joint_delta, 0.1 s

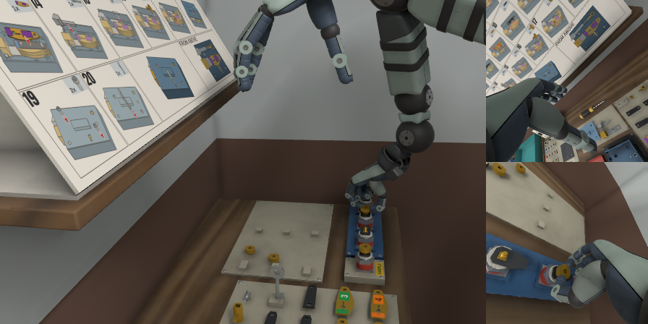R joints 118 23 -37 128 -27 43 -7, 335 -438 854, -3 3 -100, 81 -59 -4, 9, tips 14 24 91, 15 53 92, 5 38 53, -8 36 47. L joints 164 1 45 99 42 -30 6, 487 21 1233, 0 0 -100, -100 0 0, 81, tips 13 10 103, 18 -89 104, 3 -89 105, -11 -90 102. Torso joints 776. Base. Camera 494 501 1320, 10 -93 -34, -99 -9 -6

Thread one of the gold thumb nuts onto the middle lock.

R491429586510749487858498t501501500i500498500m500500501r500500500 L500500501501500501501500 B500500500
